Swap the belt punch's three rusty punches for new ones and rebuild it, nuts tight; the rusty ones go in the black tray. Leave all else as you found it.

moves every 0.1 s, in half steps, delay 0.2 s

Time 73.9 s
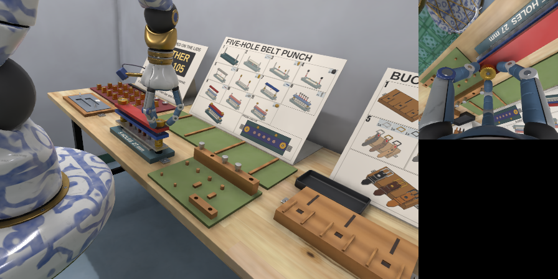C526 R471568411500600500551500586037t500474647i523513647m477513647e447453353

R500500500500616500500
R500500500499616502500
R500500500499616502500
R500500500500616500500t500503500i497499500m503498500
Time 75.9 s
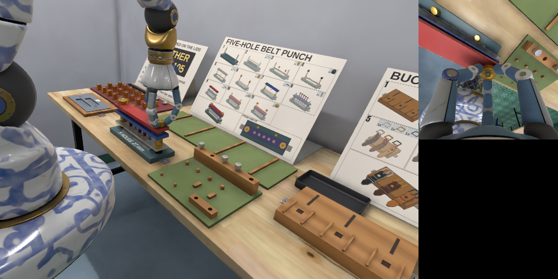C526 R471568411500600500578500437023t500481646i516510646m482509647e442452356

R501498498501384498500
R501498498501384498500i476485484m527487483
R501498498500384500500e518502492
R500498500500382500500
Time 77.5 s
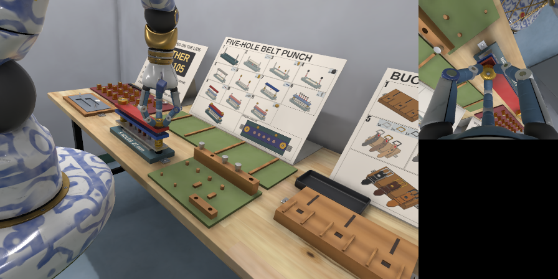C526 R472568411500600500402500522023t500481646i516510646m483510646e457455348

R498498499500384500500t500515492i481488488m521490488
R498498499502384501500t500506498i493496497m508497497
R498498499502400501500t500499500i500501500m500501500
R498500499500484500500t500499500i501501500m499501500
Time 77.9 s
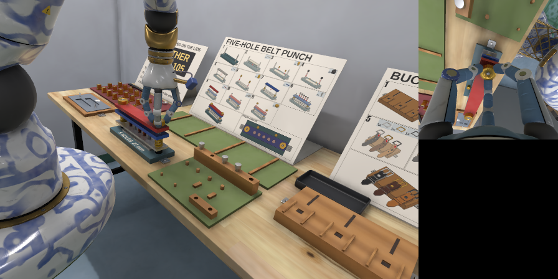C526 R472568411500600500422500437023t500481646i516509646m482510646e466460344

R498500499500572500500t500499500i501501500m499501500
R498500499500610500500t500499499i501501499m498501499
R500500500500616500500t500496499i503503499m496502499
R500498500498618499500t500495500i504502500m496502500
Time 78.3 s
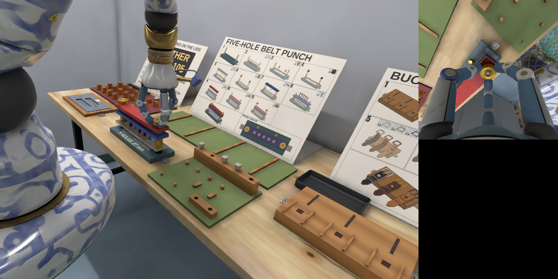C526 R471567411500600500432500426028t500478647i519510647m481511647e468461343

R500498500497618501500
R500498500500616500500t500499501
R502498501500616500500
R500500500500616500500
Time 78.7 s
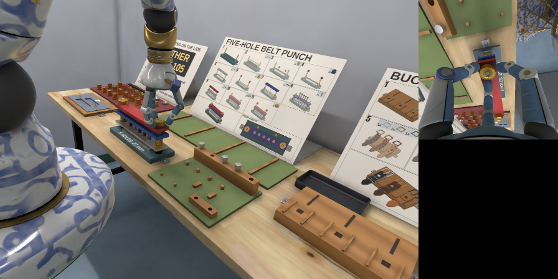C526 R471567411500600500402500519036t500473646i522513646m477513647e455455348

R502500501500616500500
R500498500500616500500
R500498500500616500500
R500500500499614502500e491498507
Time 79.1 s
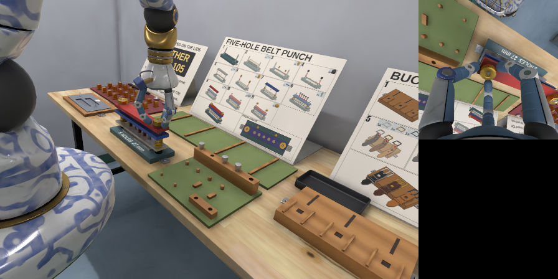C526 R471567411500600500444500583036t500474647i523513646m477513647e451454351

R500500500499614502500
R503500499500616500500
R500500500500616500500
R500500500500616500500
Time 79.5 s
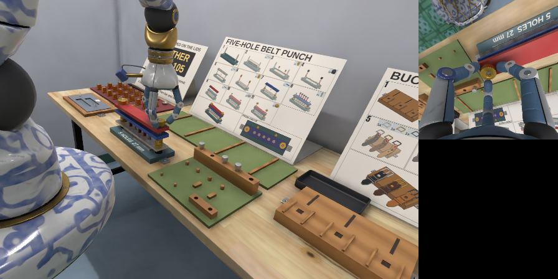C526 R471567411500600500529500596036t500474647i523513646m477513647e447453353

R500500500500616500500
R500498500500616500500
R500498500499616502500
R500500500499616502500
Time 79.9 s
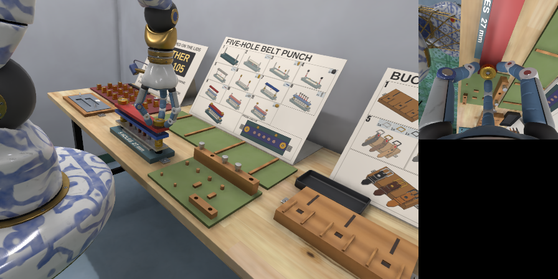C526 R471568411500600500593500537036t500474647i523513646m477513647e444452354

R500500500500618500500t500504500i498499500m503499500
R500500500500616500500t500506500i496498500m504498500
R500500500500616500500t500506500m505498500
R500498500500616500500t500506500i496498500m504497500
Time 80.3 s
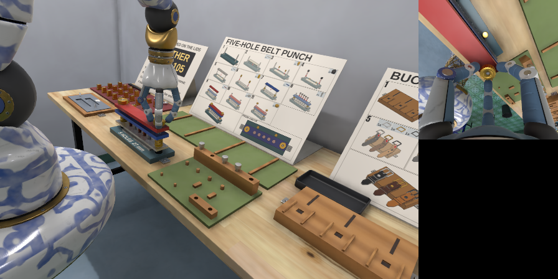C526 R471567411500600500586500449036t500474647i523513646m477513647e442452356

R498498499500608500500t500501499i496498500m504497500
R501500498500566500500i498499500m500499500
R503500499498522499500t500510496i490495495m510494495
R500500500t500518492i481490489m519489489
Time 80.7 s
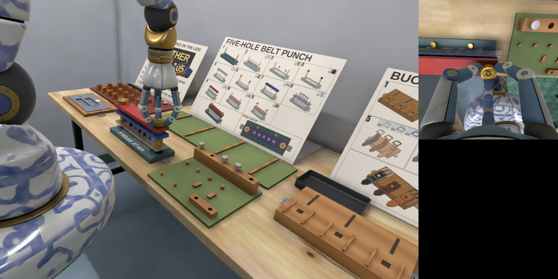C526 R471567411500600501517500401027t500479648i519511647m481511647e440452357

R500500500500500500500t500518492i481490489m520488488
Ri483490490
R500498500500490500500i482489490
R500498500500450500500t500519491i480488488m522487487e511500493
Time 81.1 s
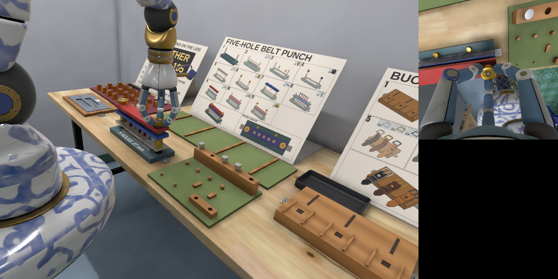C526 R471567411500600500507500400023t500481646i517510646m483511646e440452357

R500498500500406500500i479487487m522487486
R501498498500388500500t500520490i478486486m524486485
R501498498500384500500t500521489i476485484m526485483
R501498498500382500500
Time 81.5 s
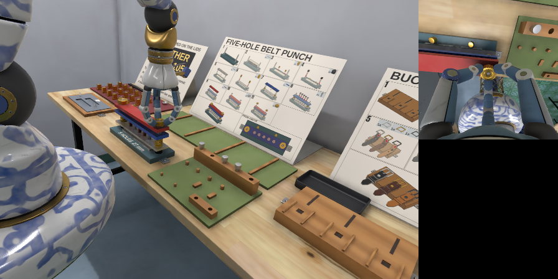C526 R471567411500600500553500415023t500481646i517510646m482511646e442452356

R501498498500384500500
R501498498501384498500
R503498499502382501500
R502498501500384500500
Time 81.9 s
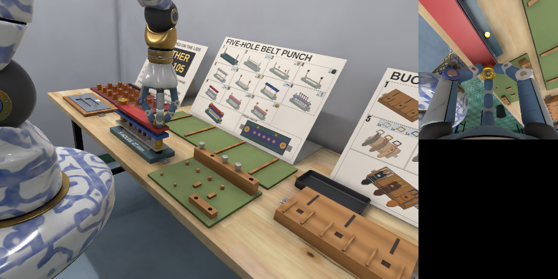C526 R471567411500600500597500478022t500481646i517510646m483511646e443452355

R502498501501384498500
R502498501500384500500
R502498501500384500500e519504490
R502498501500382500500
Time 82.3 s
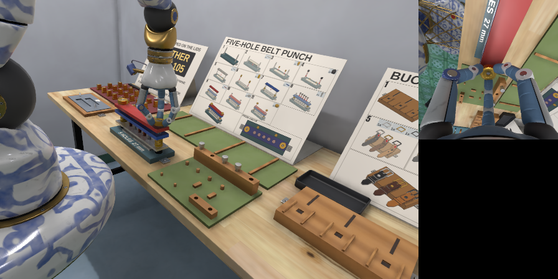C526 R471567411500600500578500562022t500481646i517509646m483510646e445452354

R500498500502384501500
R500498500502384501500
R500498500501384498500
R500498500501384498500
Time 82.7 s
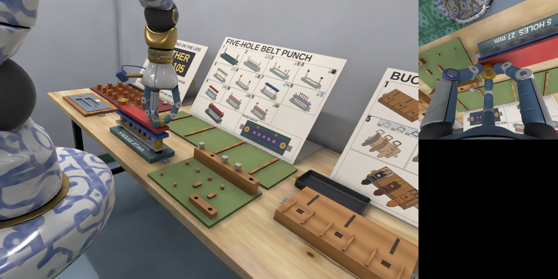C526 R471567411500600500500500600022t500481646i517509646m483511646e448453352

R500498500500384500500m524484484
R500498500500382500500e533508484
R500498500500384500500
R500500500502384501500
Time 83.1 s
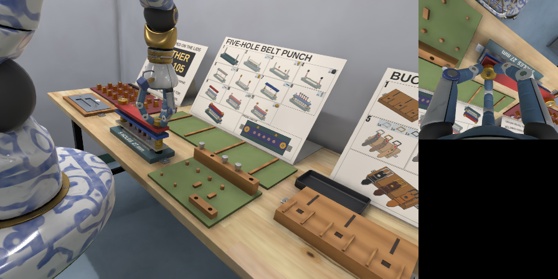C526 R471567411500600500422500562022t500481646i517510646m483511646e452454350

R498498499502384501500
R498498499500384500500
R498500499500384500500t500516492i482489489m519488489
R498500499500384500500t500506498i494496497m507496497
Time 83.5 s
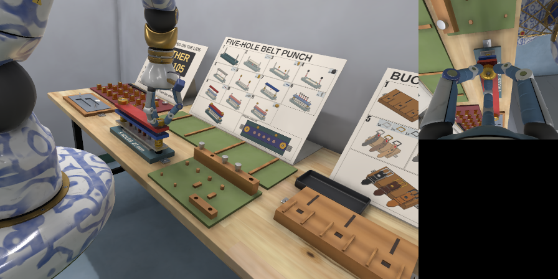C526 R472567411500600500403500477022t500481646i517510646m483510646e460457346

R498498499500400500500t500499500i501500500m500501500
R498498499500482500500t500499500i501501500m499501500
R498500499499572502500t500499500i501501500m499501500
R498500499499610502500t500499500i501501500m498501500
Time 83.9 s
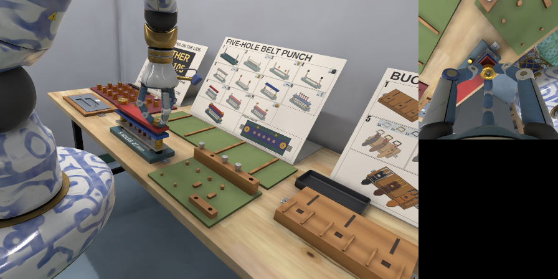C526 R472567411501600500453500412025t500480647i518510646m482510647e470462342

R500500500500618500500t500496499i503503500m496502500
R500500500500618500500t500495499i504503500
R500498500500616500500i503502500
R502498501498616499500t500499500
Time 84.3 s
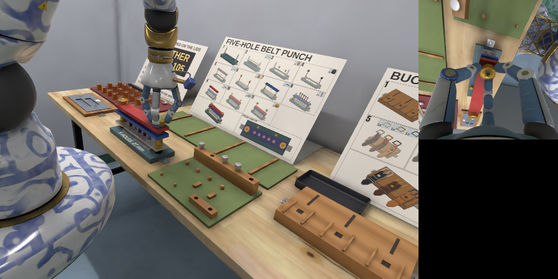C526 R471567411500600500407500463030t500477647i520511646m480512647e462457345

R500500500498616499500
R500500500500616500500
R500498500500616500500
R500498500500616500500
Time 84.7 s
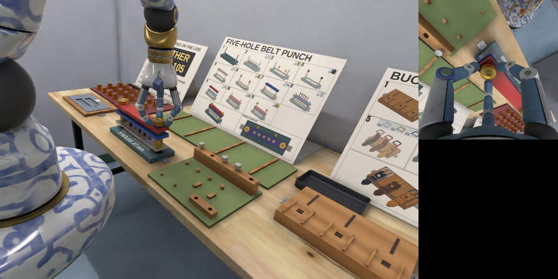C526 R471567411500600500413500550036t500473646i523513646m478513647e453454350

R502500501500616500500
R502500501499616502500
R500500500499616502500e492500504
R500500500500616500500
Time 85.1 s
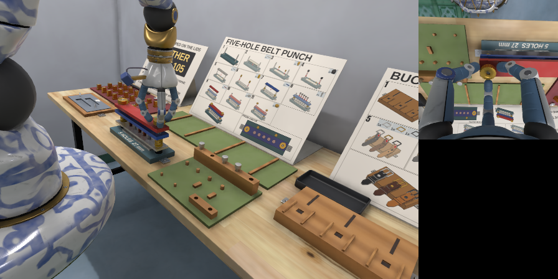C526 R471567411500600500485500599036t500474646i523513646m477513647e448453352

R501498498500616500500
R500498500500616500500
R500500500500616500500
R500500500500616500500
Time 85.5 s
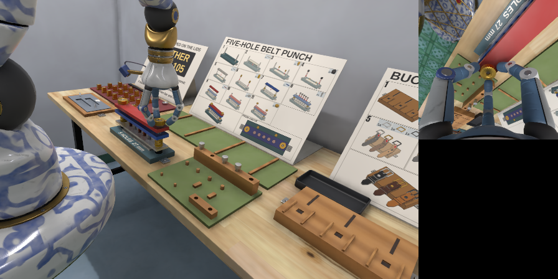C526 R471567411500600500568500573036t500474646i523513646m477513647e445453353

R500500500500616500500
R500500500500616500500
R500498500500616500500t500502500i498499500m502498500
R500498500500616500500t500504500i496498500m504497500
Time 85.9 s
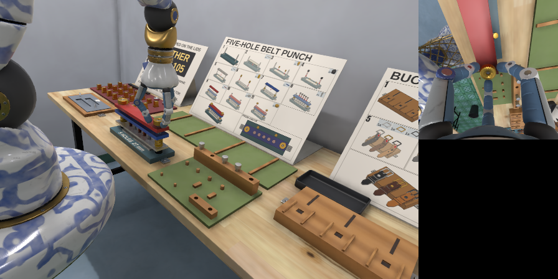C526 R471567411500600500600500492036t500474646i523513646m477513647e443452355

R500500500500618500500t500504500
R500500500500616500500t500504500i496498500m504498500
R500500500500606500500t500504500i496497500m505498500
R500500500500566500500t500505500m501500500
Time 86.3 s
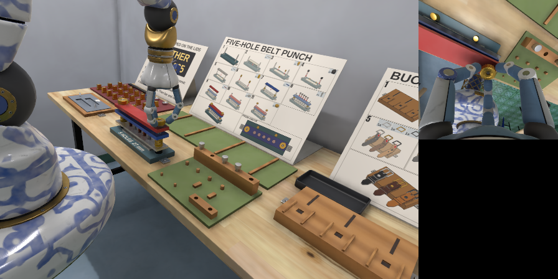C526 R471567411500600500555500417030t500477646i520512646m480511647e441452356

Rt500504498i495497498m506496497
Rt500511495i485492492m516489491
Rt500514493i481490489m520486488
R500500500500492500500m519487489
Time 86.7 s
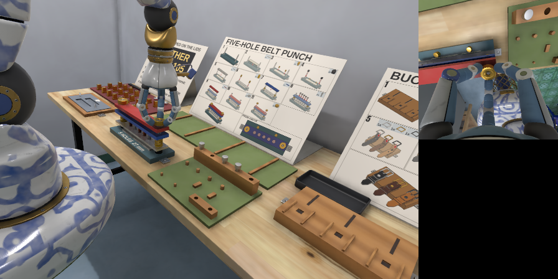C526 R471567411500600500507500400026t500480647i518510647m481512647e440452357

R500498500500450500500i482491490
R500498500500406500500m519489489
R500498500500388500500t500515493i481491489m520488488e513500492
R500498500500384500500t500517491i479489487m523487486
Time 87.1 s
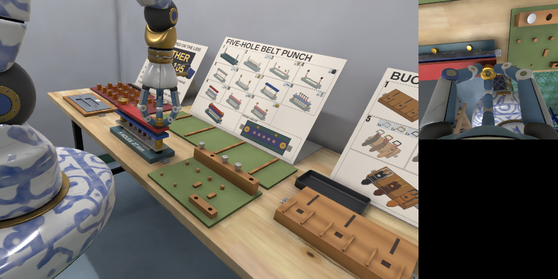C526 R471567411500600500524500403024t500480646i517510646m482510646e440452357

R500498500500382500500t500519490i477488485m525485484
R500498500500382500500i476487485m526485483
R501498498502384501500
R501498498502384501500
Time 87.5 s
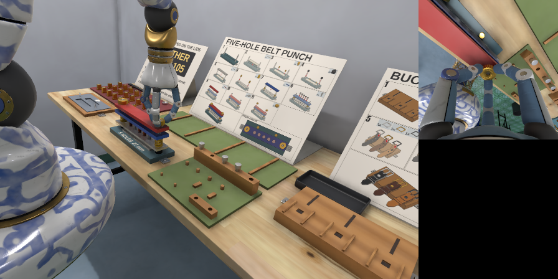C526 R471567411500600500595500467023t500481646i516510645m482510646e443452355

R501498498500384500500
R500498500500384500500
R500498500500384500500
R500498500501382498500e515502488
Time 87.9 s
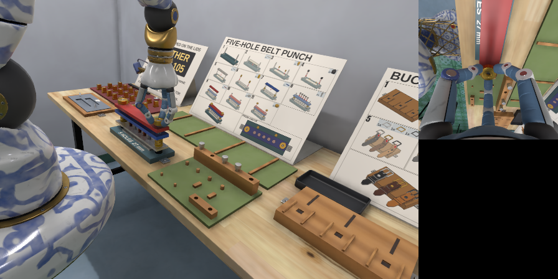C526 R471567411500600500590500544023t500481646i517510646m483510646e444452354

R500498500501382498500
R503498499500384500500
R502498501500384500500
R500498500500384500500
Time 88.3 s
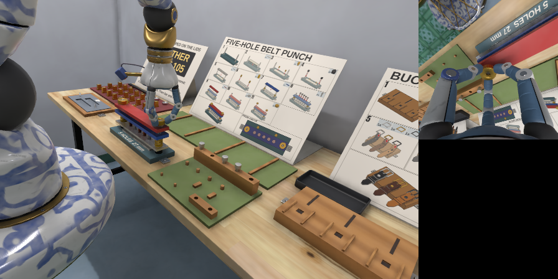C526 R471567411501600500522500598023t500481646i517510646m483510646e447453352

R500498500500384500500
R500498500500384500500
R500498500500384500500e529508485
R500500500500384500500t500519490i475488485
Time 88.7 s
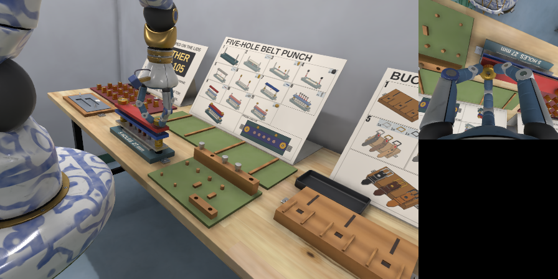C526 R471567411500600500437500578023t500481646i517509646m483510646e451454350

R500500500500384500500
R498500499500384500500
R500500500500384500500
R498498499500382500500
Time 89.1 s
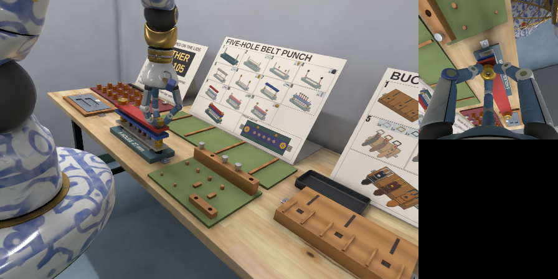C526 R471567411500600500401500488023t500481646i517509646m483511646e459456346

R498498499502384501500
R498500499501384503500
R496502499499384502500e580554473
R496500499500392500500e606584466
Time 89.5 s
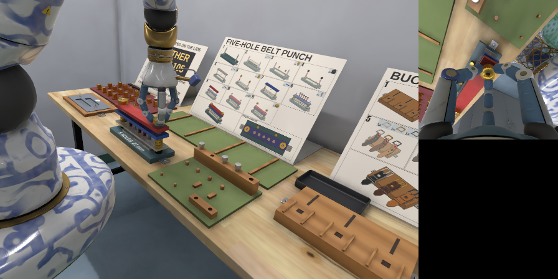C526 R472567411500600500448500415023t500481646i517509646m483510646e470462341

R499496497500434500500i474489485m524484484e582572474
R499494497500478500500e536536489
Rt500517491i477491487m521485486
Rt500514493i480493490m518487489
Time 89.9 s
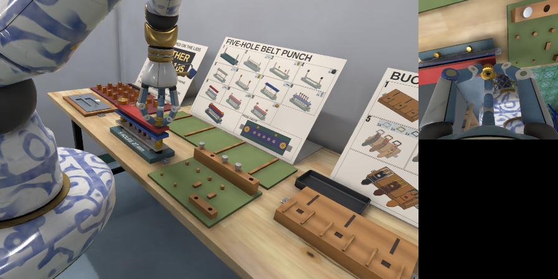C526 R472566411500600500507500400023t500481646i517509646m483510646e485474337

Rt500516492i478491488m521486487
Rt500519491i476490486m523485485
R498496499t500520490i475489485m525484484
R498486499e510510495
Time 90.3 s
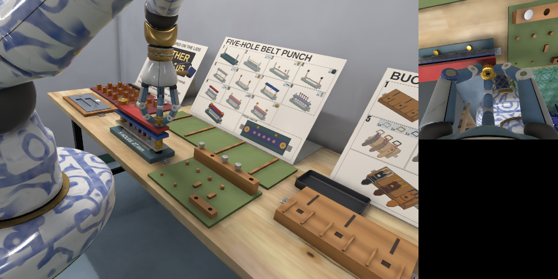C526 R472566411500600500509500400023t500480646i517510646m483510646e486475336

R501474496500506500500e516516486
R516472485500526500500t500517492i478490488m522486486e499500472
R532476469500552500500t500513494i482493491m518488489
R549484454499574502500t500515493i480491489m521487487
